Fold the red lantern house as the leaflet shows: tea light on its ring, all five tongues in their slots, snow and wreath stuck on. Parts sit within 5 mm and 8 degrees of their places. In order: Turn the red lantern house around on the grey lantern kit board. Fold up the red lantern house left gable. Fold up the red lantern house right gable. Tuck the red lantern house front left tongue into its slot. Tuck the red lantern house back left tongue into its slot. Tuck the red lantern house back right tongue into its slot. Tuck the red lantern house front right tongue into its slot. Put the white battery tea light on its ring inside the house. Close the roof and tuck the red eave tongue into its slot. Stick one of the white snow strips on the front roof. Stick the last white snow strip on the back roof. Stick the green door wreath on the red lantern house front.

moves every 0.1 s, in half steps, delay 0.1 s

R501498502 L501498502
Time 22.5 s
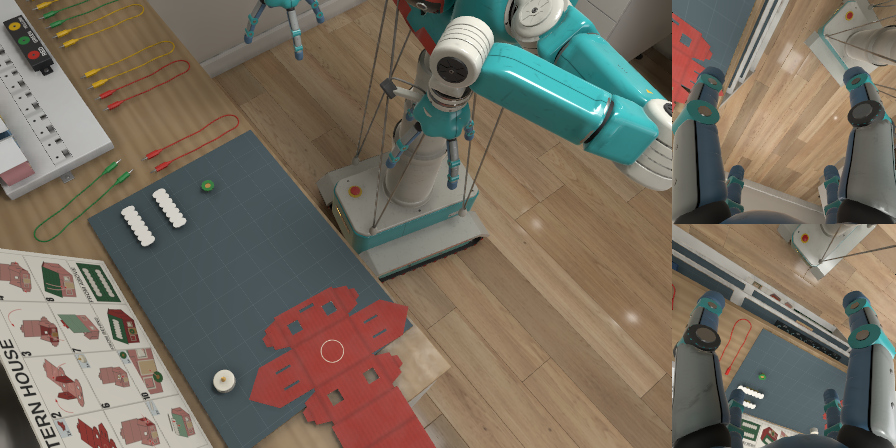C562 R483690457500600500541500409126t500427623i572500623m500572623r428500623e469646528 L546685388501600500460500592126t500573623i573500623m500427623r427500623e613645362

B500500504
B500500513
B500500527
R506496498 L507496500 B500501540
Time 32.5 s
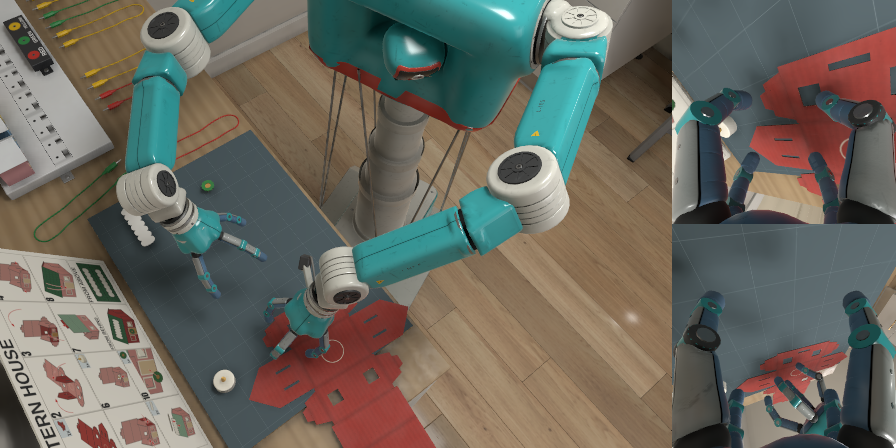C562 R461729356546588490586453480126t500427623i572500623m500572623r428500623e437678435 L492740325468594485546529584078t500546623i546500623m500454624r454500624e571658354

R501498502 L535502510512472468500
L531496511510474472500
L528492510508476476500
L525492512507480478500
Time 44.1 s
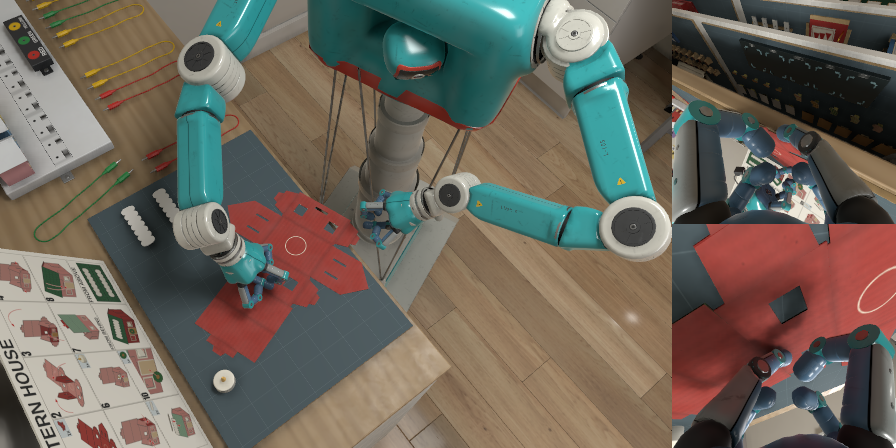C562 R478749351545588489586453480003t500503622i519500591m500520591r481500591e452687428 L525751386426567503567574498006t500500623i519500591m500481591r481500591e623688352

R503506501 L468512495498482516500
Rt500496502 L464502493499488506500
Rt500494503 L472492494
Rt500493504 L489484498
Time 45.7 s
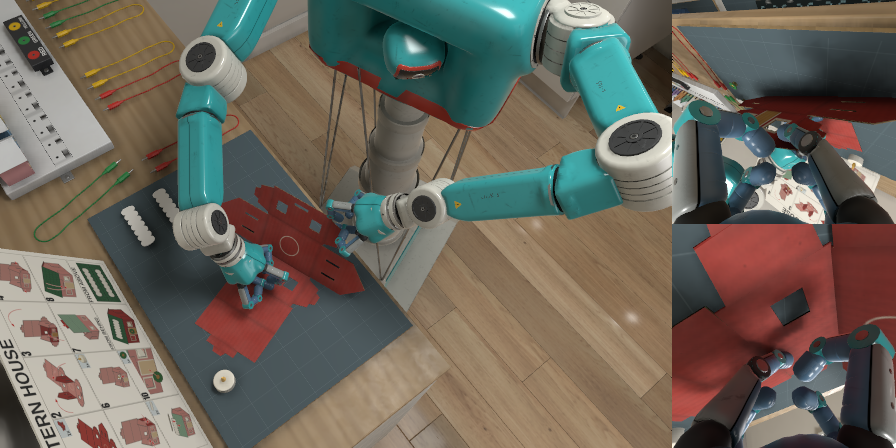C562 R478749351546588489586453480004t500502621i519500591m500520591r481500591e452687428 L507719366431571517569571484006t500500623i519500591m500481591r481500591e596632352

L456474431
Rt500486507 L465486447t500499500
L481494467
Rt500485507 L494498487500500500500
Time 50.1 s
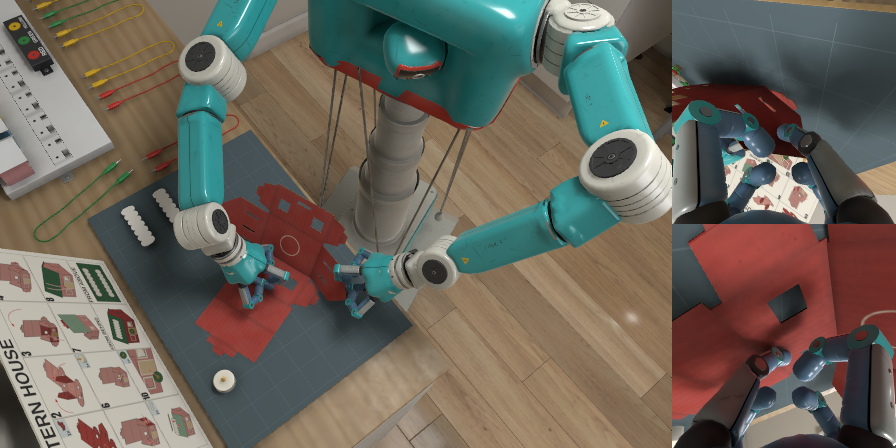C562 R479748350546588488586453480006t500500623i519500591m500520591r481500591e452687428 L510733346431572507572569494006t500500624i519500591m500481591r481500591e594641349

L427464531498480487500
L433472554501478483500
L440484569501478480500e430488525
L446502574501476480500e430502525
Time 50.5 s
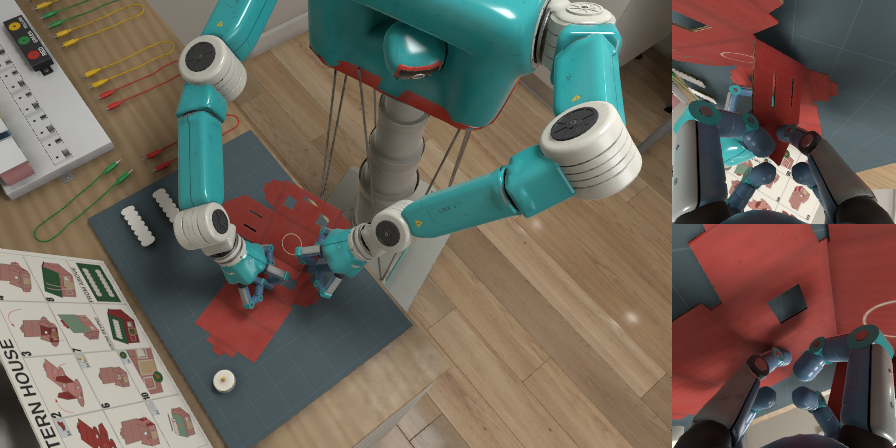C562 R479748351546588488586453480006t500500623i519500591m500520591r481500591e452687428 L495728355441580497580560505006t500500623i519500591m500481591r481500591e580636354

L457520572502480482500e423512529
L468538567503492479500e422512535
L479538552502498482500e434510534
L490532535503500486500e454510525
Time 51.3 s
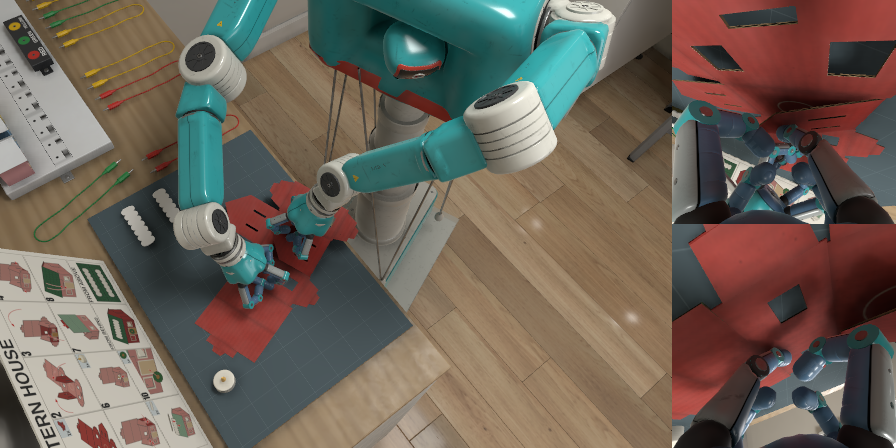C562 R479748350546588488586453480006t500500623i519500591m500520591r481500591e452687428 L488738372457590494589544514006t500500623i519500591m500481591r481500591e561639363

hold
hold
hold
hold
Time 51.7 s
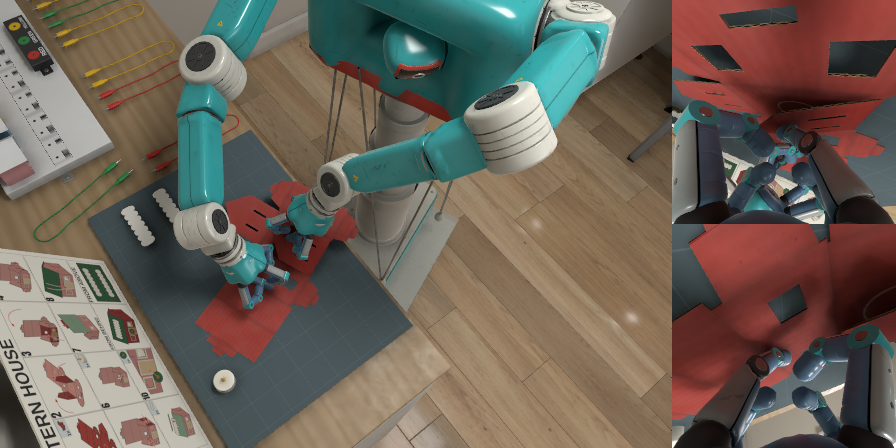C562 R479748351546588488586453480006t500500623i519500591m500520591r481500591e452687428 L488738372457590494589544514006t500500623i519500591m500481591r481500591e561639363

hold
hold
L498490494499500503500
L492474484498500508500
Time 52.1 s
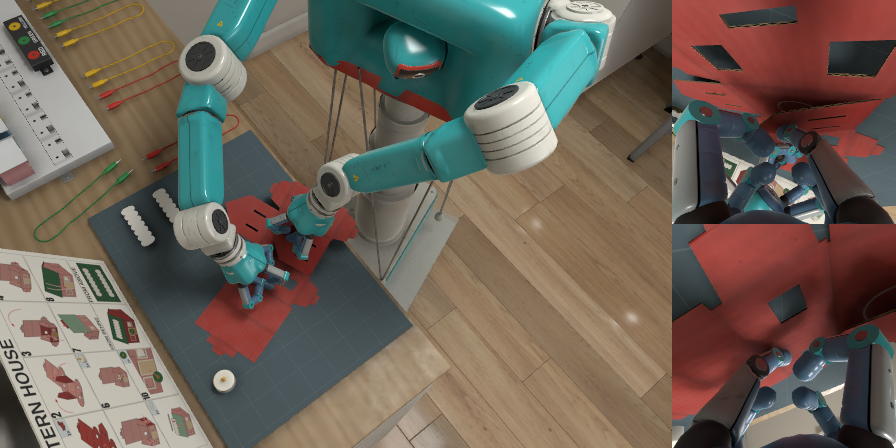C562 R479748351546588488586453480005t500500623i519500591m500520591r481500591e452687428 L488737371456590494588545513006t500500623i519500591m500481591r481500591e561639362

L499462469497500514500
L515458457497500517500
L532460447498500516500
L547468447497500514500
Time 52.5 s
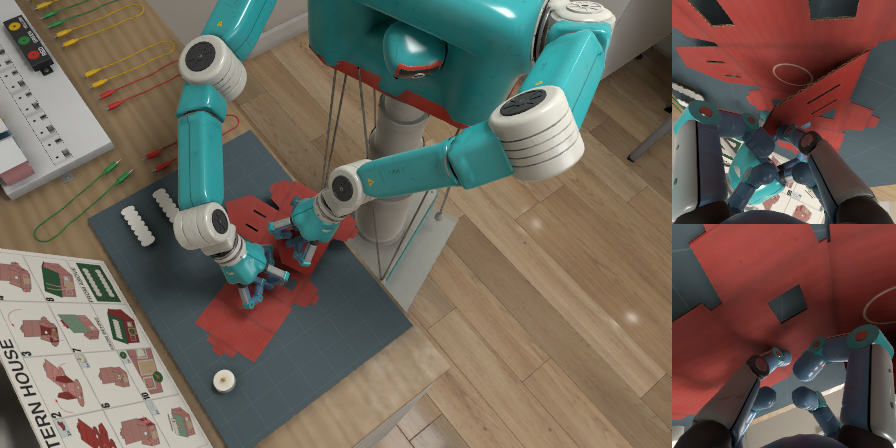C562 R479748350546588488586453480006t500500623i519500591m500520591r481500591e452687428 L489730364448585492584553513006t500500623i519500591m500481591r481500591e568637359

R496504505 L545480456498506508500
R494496509 L532490469501514502500e509464511
R489488512t500485507 L516490480501520497500e459432546
R486482514 L507488481498520497500e425426571
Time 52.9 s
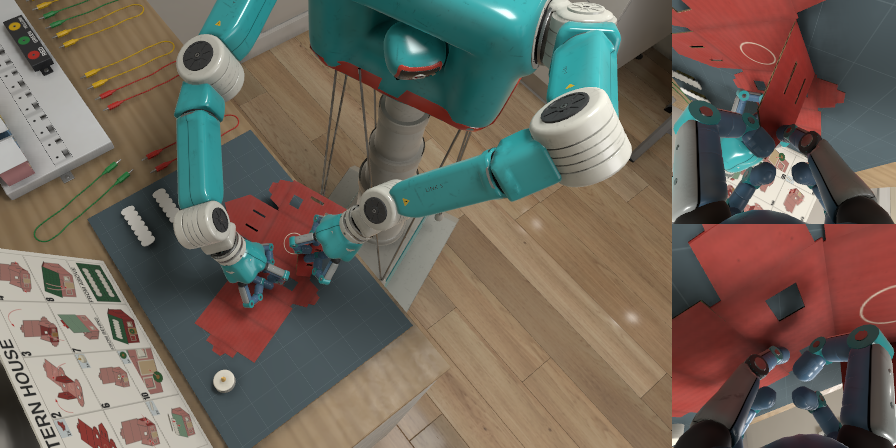C562 R478747351545588488586453480009t500497625i519500591m500520591r481500591e451687429 L497727356443582496582557507006t500500623i519500591m500481591r481500591e579633356

R489480512 L511484476498520497500e435444565
R489476517500502500500t500495502 L513484470501522497500e474476529
R478464536499512498500t500504499e429490545 L518488462502526496500e507504493
R464454558498522497500t500512495 L516490448501530497500e522520476
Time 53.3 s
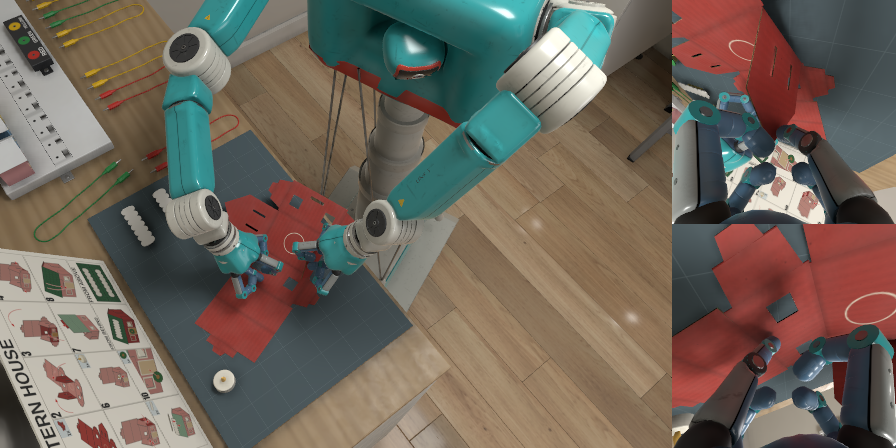C562 R475743354545588488586453478020t500486630i519500591m500520591r481500591e445686431 L500724350445583505583555494006t500500623i519500591m500481591r481500591e568621367

R455456580498528494500t500512494 L492480459499538498500e502524484
R454464593497530492500t500509495 L459472482499550498500e477534494
R461472593497530495500 L433482497498554497500e457556497
R475482586499530498500 L426508501497550495500e446584498
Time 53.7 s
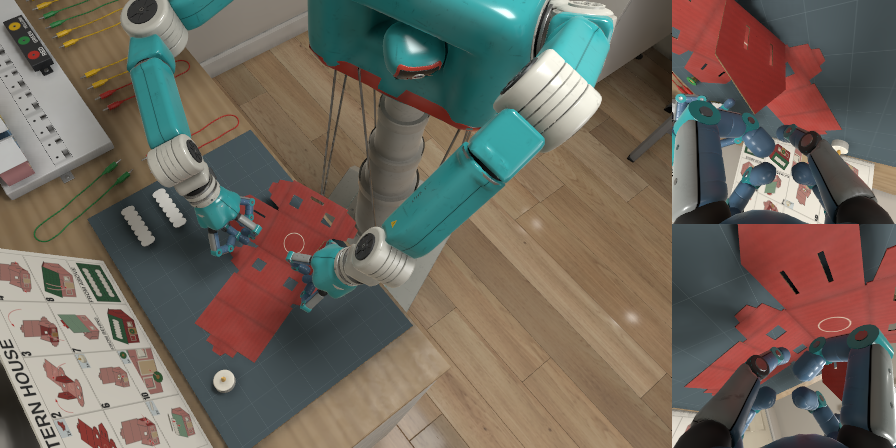C562 R466735371544586476577450462007t500499624i519500591m500520591r481500591e424684450 L495720343450584521578554468006t500500623i519500591m500481591r481500591e568626364

R485490579502530499500 L426526504497544495500e443606502
R496496584503532501500 L435544514495540496500e446618505
R503500592505536504500 L447564525495538496500e449628517
R507502587505536504500 L461570531496532498500e457624529
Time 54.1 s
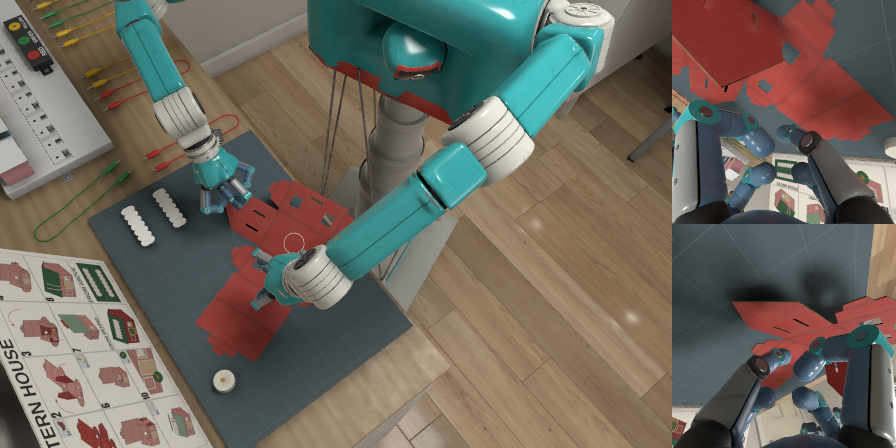C562 R463734391535587466564451441006t500500623i519500591m500520591r481500591e411681474 L479730346465587534563549440006t500500623i519500591m500481591r481500591e553655365

R507502572505530504500 L476562528496520498500e469596530
R505500547504520502500 L486538519497510499500e487556520
R504500521 Le497524509
L499502503
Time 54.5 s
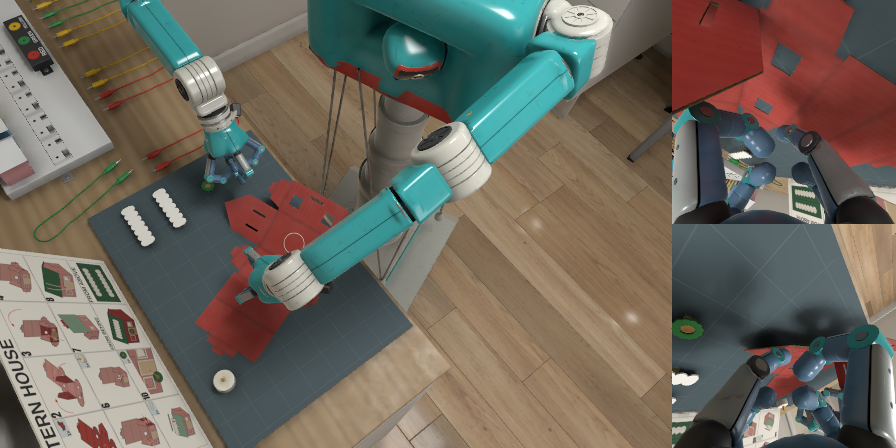C562 R463735401528588463555453431006t500500623i519500591m500520591r481500591e409679482 L476740351470588537557547433006t500500623i519500591m500481591r481500591e549668369

R500496500
hold
R500512507495498496500 L501506504498500501500
R498538518486496490500 L497520507496500501500
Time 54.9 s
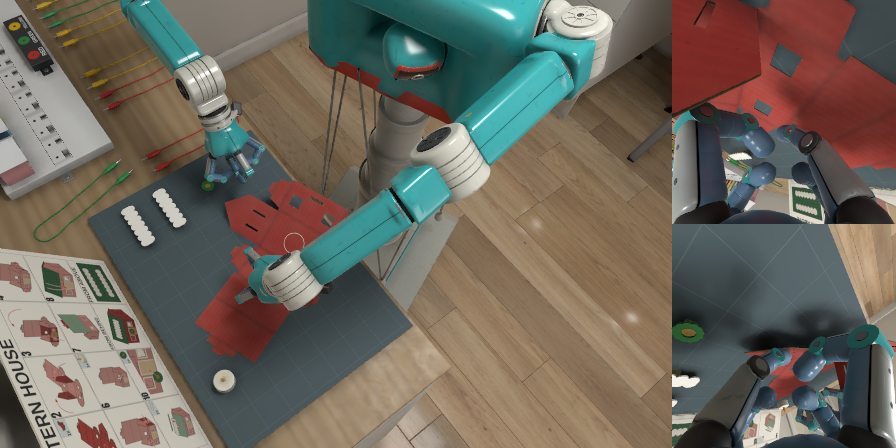C562 R463735401529588463555453431006t500500623i519500591m500520591r481500591e409680482 L476740351470588537557547433006t500500623i519500591m500481591r481500591e549669369

R497550521481496486500 L498530508
R498542516481500486500 L499532510
R498530501485504488500 L504526507
R498524489485510488500 L504520502
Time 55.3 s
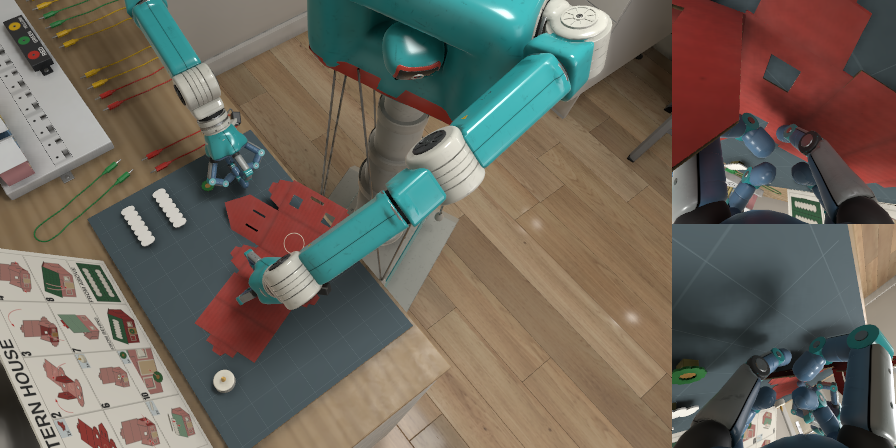C562 R463745404538579452550439439006t500500623i519500591m500520591r481500591e410687493 L475747352470589535557546432006t500500623i519500591m500481591r481500591e548674371

R501516473486512490500 L503512501
R502506453491512494500 L501506504t500502502
R496490447495508496500
R486472464493504497500 Lt500505503
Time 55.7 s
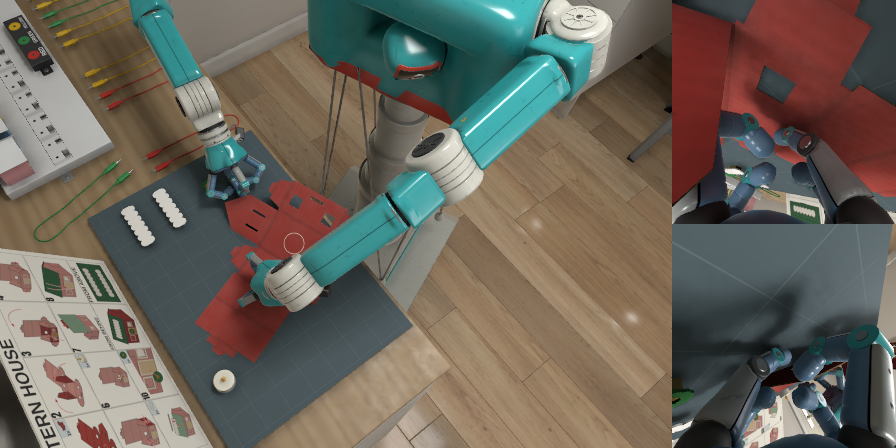C562 R463746395538573443541432440006t500500623i519500591m500520591r481500591e412692490 L476749352469589535557546432001t500495621i519500591m500481591r481500591e548675371

R478460474493500497500 L501502504
R470458465496500498500
R476458449500502500500 Lt500508504
R492454441503506501500 Lt500508505
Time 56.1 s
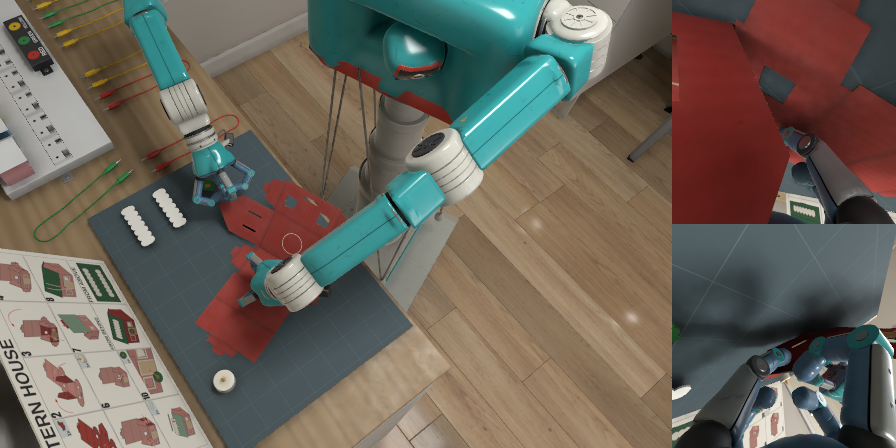C562 R458739389539571441540430441006t500500623i519500591m500520591r481500591e411689488 L476749352469589535557546432002t500496621i519500591m500481591r481500591e548675371

R516452441505512504500 Lt500510505
R541456446509516506500 Lt500510506
R564464455512518507500 Lt500511506
R581474466514522507500 Lt500511506
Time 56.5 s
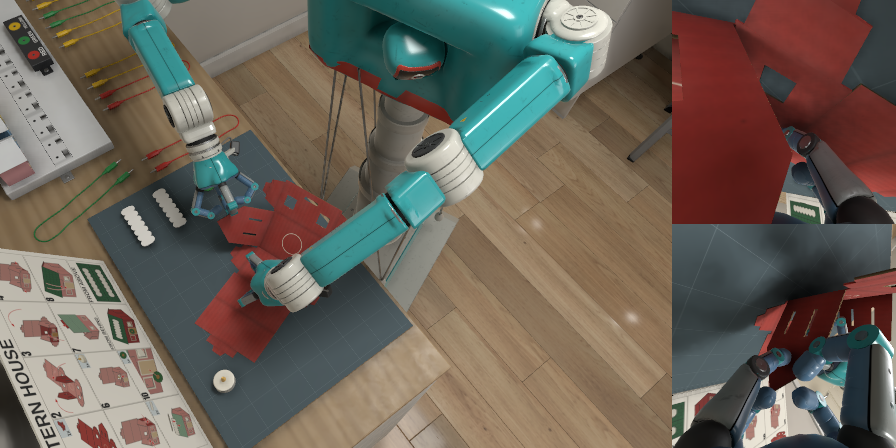C562 R465730375530576442536435433006t500500623i519500591m500520591r481500591e414687470 L475748352469589535557547432002t500496621i519500591m500481591r481500591e548675371

R587490476517524508500 Lt500512506
R587508483517524508500 Lt500513506
R579526489519520507500
R568542494521510506500 Lt500514507
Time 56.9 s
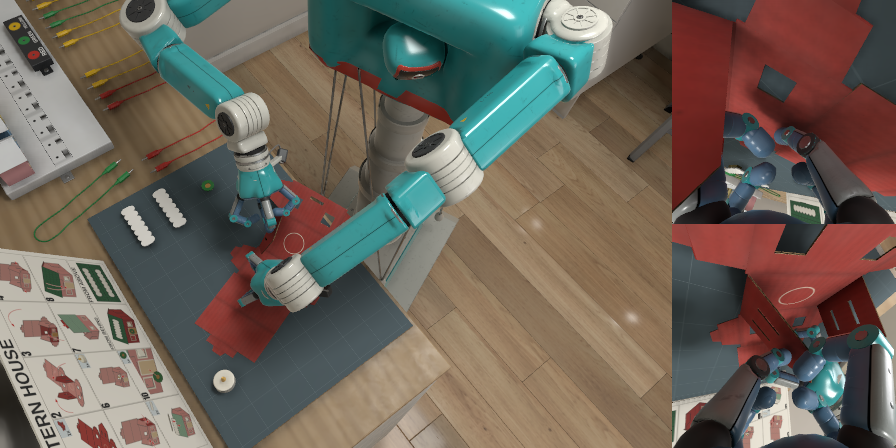C562 R481731372518583447528445422006t500500623i519500591m500520591r481500591e421688456 L475748352469588535557547432003t500497621i519500591m500481591r481500591e548675371

R552546499519502507500 Lt500514507
R533538502515500504500 Lt500515507
R517522503508500502500
R507508503 Lt500516507
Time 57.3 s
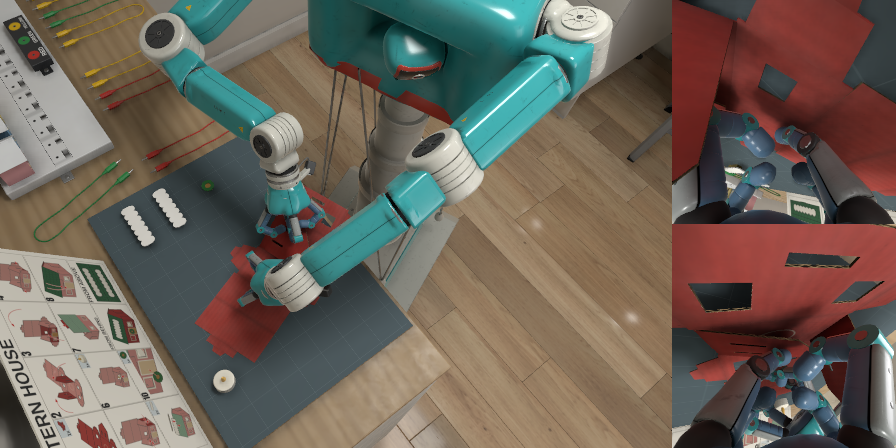C562 R490740372513590458528456415006t500500623i519500591m500520591r481500591e431692445 L475748352469588535557547432004t500498622i519500591m500481591r481500591e548675371

hold
Lt500516507
hold
Lt500517508
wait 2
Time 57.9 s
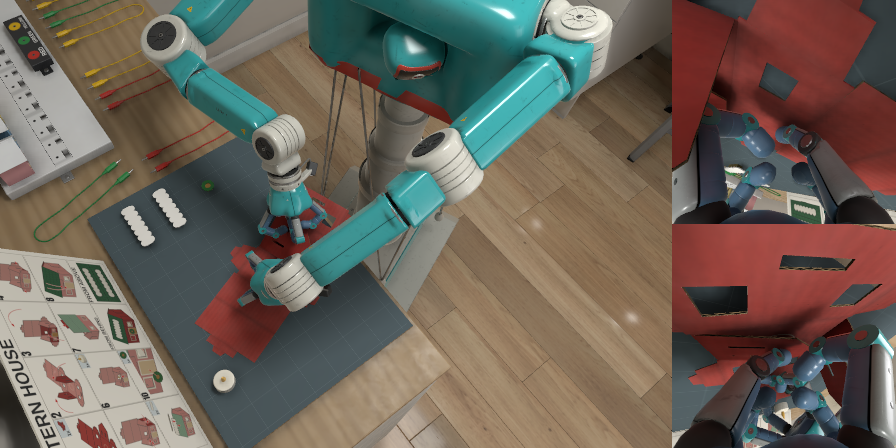C562 R491740372513590458528456415006t500500623i519500591m500520591r481500591e431692445 L475748352469588535557547432004t500498622i519500591m500481591r481500591e548675371

Lt500518508
hold
R498490497497500499500
R492472491491500497500 Lt500519507
R477458491485500496500
R458452502485500496500 Lt500520508
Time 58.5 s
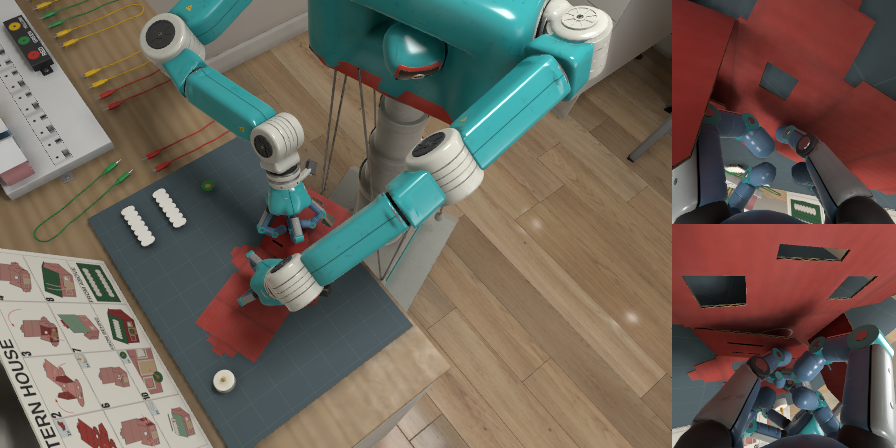C562 R490738371514588456528453416006t500500623i519500591m500520591r481500591e431692446 L475748352469588535557547432004t500498623i519500591m500481591r481500591e548675371

R444456513485500496500 Lt500519508
R436466523485500496500
R433474525493488497500e453470560 L502492499t500519508
R431472519504464502500e459450546 L501462494
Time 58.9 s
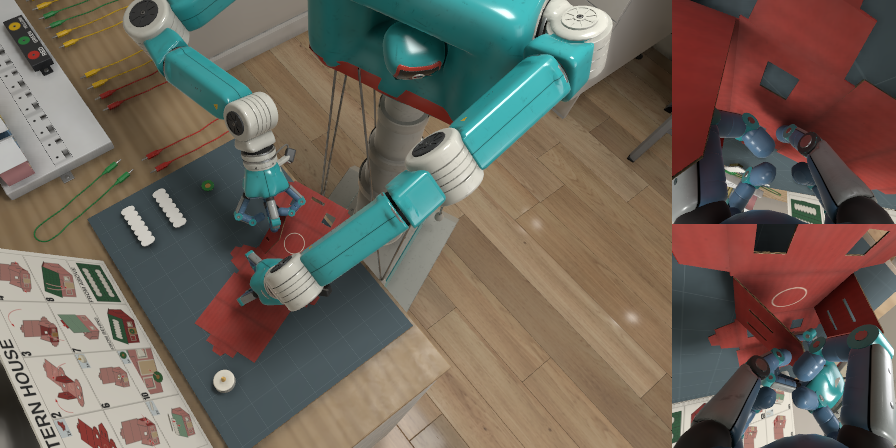C562 R479729373517582446526443422006t500500623i519500591m500520591r481500591e422689456 L475748352469588535557547432005t500499623i519500591m500481591r481500591e548675371

R430470506508452504500 L504426488t500517506
R433472497506456501500 L506394487t500502500
R467468493505466504500 L519388490500498500500t500489496
R524464496512474511500 L543408493500492500500t500487495
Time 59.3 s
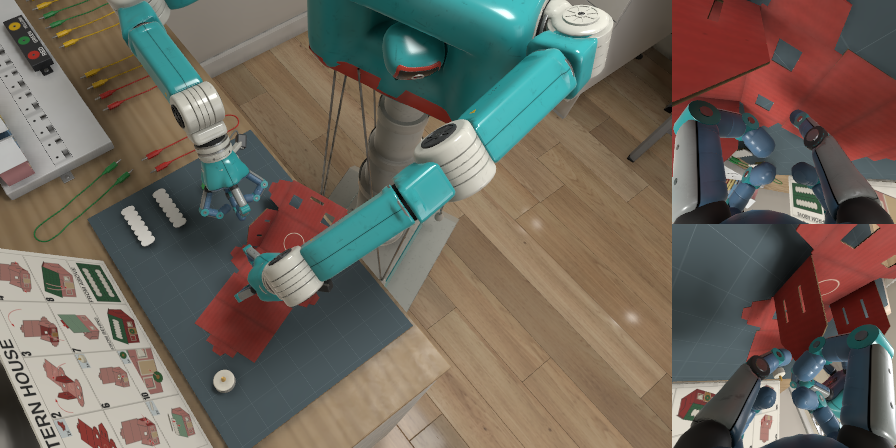C562 R463723375531584456550447432006t500500623i519500591m500520591r481500591e415678463 L476731350469589535557546432021t500515629i519500591m500481591r481500591e552657366

R568460498520480520500 L563430494501486502500t500488495
R588456499527484526500 L582450494502480503500t500492496
R597452501530484528500 L597470498502474503500
R587462500532502522500 L611482508504468502500
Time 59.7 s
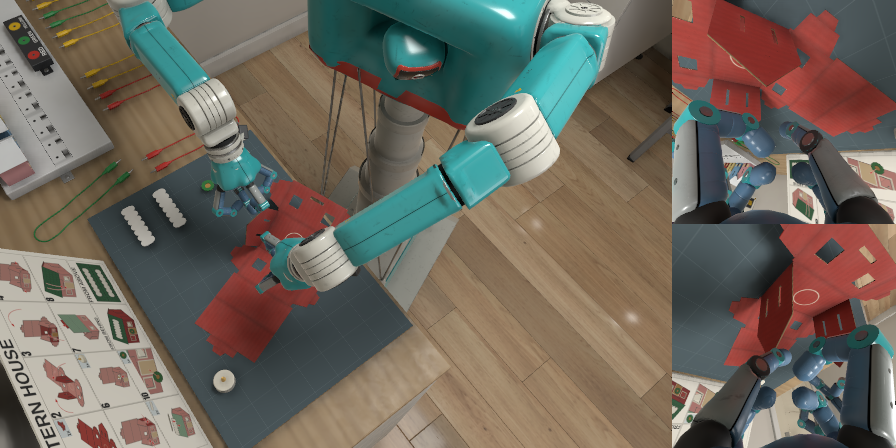C562 R474716374525593472564462433006t500500623i519500591m500520591r481500591e421671450 L488719348465588532563547439008t500502624i519500591m500481591r481500591e565640360

R564482498528532517500 L620490519503466501500
R539498498524556515500 L611500541502470499500
R528506498520564513500e551480457 L593512575501478497500
R521508498518556512500 L577524598501484497500
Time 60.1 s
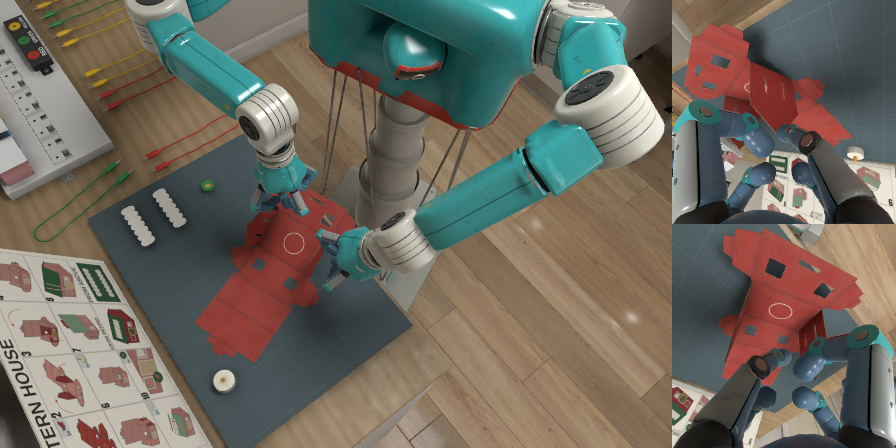C562 R488712374508599490554487417006t500500623i519500591m500520591r481500591e435663434 L511717352457587523575549456006t500500623i519500591m500481591r481500591e586623357

R515506497516544509500 L568528606499486496500
R511504498511528505500 L557524597499488496500
R503502501504512502500 L544518577498492497500
R501498502 L528512549499496498500
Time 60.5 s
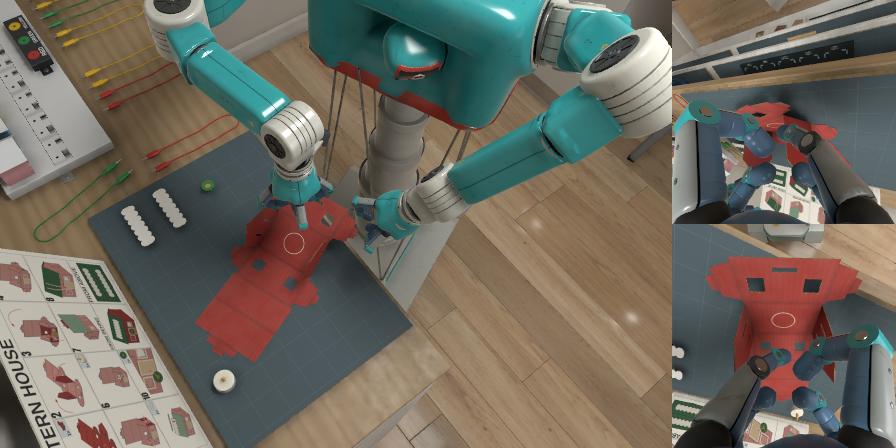C562 R491714374499600500524500403006t500500623i519500591m500520591r481500591e443662428 L526723372456588518581547465006t500500623i519500591m500481591r481500591e589615362

hold
L503500505
hold
hold
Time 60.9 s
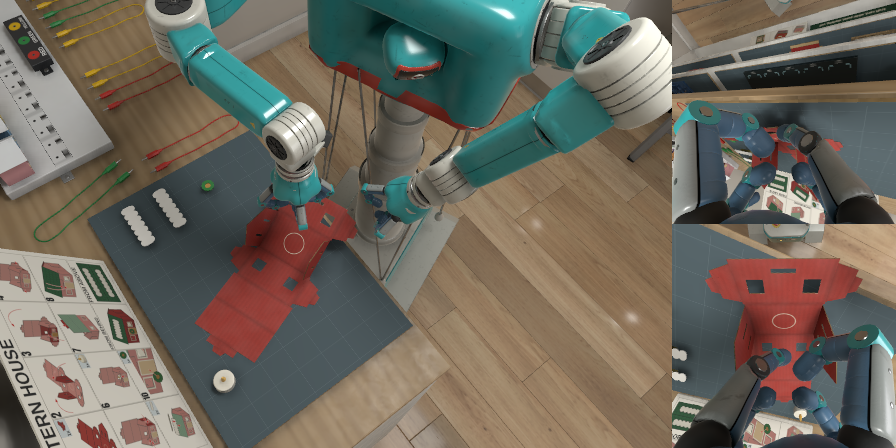C562 R491714374499600500523501403006t500500623i519500591m500520591r481500591e443662428 L529724378457589517582547466006t500500623i519500591m500481591r481500591e588614363

Rt500496501i501500503m500501503r499500503
Rt500479507i508500518m500508518r492500518
Rt500458508i529500531m500528532r472500532
Rt500438500i543500528m500542529r458500529
Ri545500515m500545515r455500515
